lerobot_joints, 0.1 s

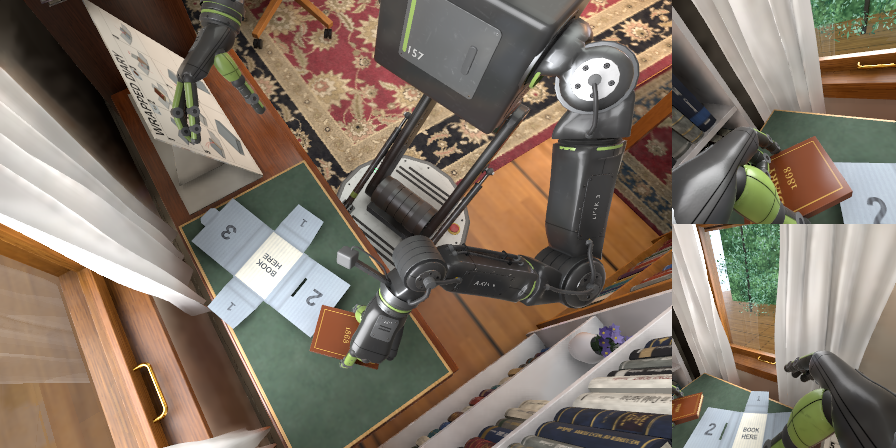R joints 47 71 -28 139 63 -63 84, 429 -153 304, 24 60 -76, 97 -18 17, 96, tips 15 -12 123, 21 106 124, 4 106 125, -13 107 122, -28 104 102. L joints 36 35 -40 112 20 -87 76, 528 198 79, 14 -27 -95, -89 -45 -1, 57, tips 15 3 125, 14 -92 126, 6 -45 63, -11 -42 56, -22 -42 51. Torso joints 366. Base. Camera 601 245 798, -28 -28 -92, -67 75 -2
{"right_j1.pos": 46.5, "right_j2.pos": 71.1, "right_j3.pos": -27.5, "right_j4.pos": 138.6, "right_j5.pos": 62.5, "right_j6.pos": -63.0, "right_j7.pos": 84.3, "right_grip.pos": 100, "right_thumb_x.pos": 15.0, "right_thumb_y.pos": -12.1, "right_thumb_z.pos": 123.1, "right_index_x.pos": 21.1, "right_index_y.pos": 105.7, "right_index_z.pos": 124.2, "right_middle_x.pos": 4.0, "right_middle_y.pos": 106.4, "right_middle_z.pos": 125.3, "right_ring_x.pos": -12.5, "right_ring_y.pos": 106.7, "right_ring_z.pos": 121.6, "right_little_x.pos": -28.1, "right_little_y.pos": 104.4, "right_little_z.pos": 102.2, "left_j1.pos": 36.3, "left_j2.pos": 35.3, "left_j3.pos": -39.7, "left_j4.pos": 112.1, "left_j5.pos": 20.3, "left_j6.pos": -87.5, "left_j7.pos": 75.6, "left_grip.pos": 59, "left_thumb_x.pos": 15.0, "left_thumb_y.pos": 2.9, "left_thumb_z.pos": 125.0, "left_index_x.pos": 14.4, "left_index_y.pos": -92.0, "left_index_z.pos": 125.5, "left_middle_x.pos": 6.2, "left_middle_y.pos": -45.3, "left_middle_z.pos": 62.8, "left_ring_x.pos": -10.5, "left_ring_y.pos": -42.4, "left_ring_z.pos": 56.1, "left_little_x.pos": -22.0, "left_little_y.pos": -41.5, "left_little_z.pos": 50.8, "t1.pos": 365.8, "forward.pos": 0.0, "left.pos": 0.0, "turn_left.pos": 0.0}

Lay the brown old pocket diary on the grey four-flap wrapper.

{"right_j1.pos": 46.4, "right_j2.pos": 71.2, "right_j3.pos": -27.4, "right_j4.pos": 138.6, "right_j5.pos": 62.5, "right_j6.pos": -62.9, "right_j7.pos": 84.4, "right_grip.pos": 100, "right_thumb_x.pos": 14.9, "right_thumb_y.pos": -12.0, "right_thumb_z.pos": 123.1, "right_index_x.pos": 21.1, "right_index_y.pos": 105.6, "right_index_z.pos": 124.2, "right_middle_x.pos": 3.9, "right_middle_y.pos": 106.3, "right_middle_z.pos": 125.3, "right_ring_x.pos": -12.6, "right_ring_y.pos": 106.7, "right_ring_z.pos": 121.6, "right_little_x.pos": -28.1, "right_little_y.pos": 104.3, "right_little_z.pos": 102.2, "left_j1.pos": 37.2, "left_j2.pos": 35.8, "left_j3.pos": -40.3, "left_j4.pos": 111.4, "left_j5.pos": 25.3, "left_j6.pos": -82.8, "left_j7.pos": 68.6, "left_grip.pos": 43, "left_thumb_x.pos": 15.3, "left_thumb_y.pos": -14.4, "left_thumb_z.pos": 126.1, "left_index_x.pos": 15.5, "left_index_y.pos": -73.5, "left_index_z.pos": 125.7, "left_middle_x.pos": 6.2, "left_middle_y.pos": -44.6, "left_middle_z.pos": 62.5, "left_ring_x.pos": -10.3, "left_ring_y.pos": -42.3, "left_ring_z.pos": 56.2, "left_little_x.pos": -21.3, "left_little_y.pos": -40.7, "left_little_z.pos": 51.4, "t1.pos": 365.8, "forward.pos": 0.0, "left.pos": 0.2, "turn_left.pos": 0.0}
